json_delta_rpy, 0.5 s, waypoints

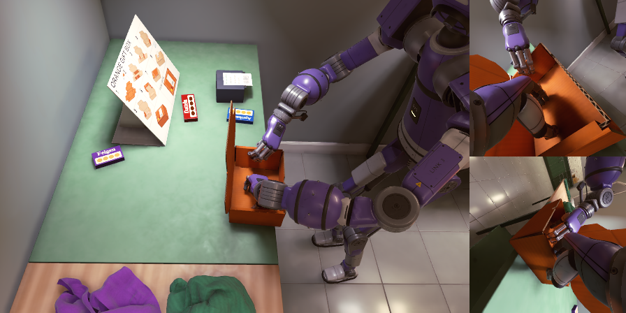R 501 -50 851, 57 -11 -82, 22 98 2, 13, tips 8 45 117, 20 74 126, 4 72 125, -13 69 122. L 535 118 818, 23 -5 -97, 16 99 -1, 56, tips 14 -14 124, 20 -86 125, 4 -84 125, -12 -85 122. Base. Camera 729 719 1773, -12 -63 -77, -99 12 6

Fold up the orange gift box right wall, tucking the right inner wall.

{"right": {"position": {"x": 1.0, "y": -10.5, "z": -1.6}, "rotation": {"roll": -0.8, "pitch": 0.8, "yaw": -0.7}, "grip": 0.00, "thumb": {"thumb_x": 10.2, "thumb_y": 17.1, "thumb_z": -7.7}, "index": {"index_x": -0.6, "index_y": -25.0, "index_z": -7.4}, "middle": {"middle_x": 0.4, "middle_y": -14.8, "middle_z": -4.6}, "ring": {"ring_x": 1.0, "ring_y": -6.9, "ring_z": -2.0}}, "left": {"position": {"x": -0.7, "y": 1.9, "z": -8.3}, "rotation": {"roll": 0.8, "pitch": 0.3, "yaw": -0.1}, "grip": 0.61, "thumb": {"thumb_x": 1.1, "thumb_y": 3.2, "thumb_z": 0.3}, "index": {"index_x": 1.4, "index_y": 2.9, "index_z": 0.6}, "middle": {"middle_x": 0.0, "middle_y": -0.1, "middle_z": 0.0}, "ring": {"ring_x": 0.0, "ring_y": 0.2, "ring_z": 0.0}}, "base": {"forward": -0.1, "left": 0.0, "turn_left": 0.0}}
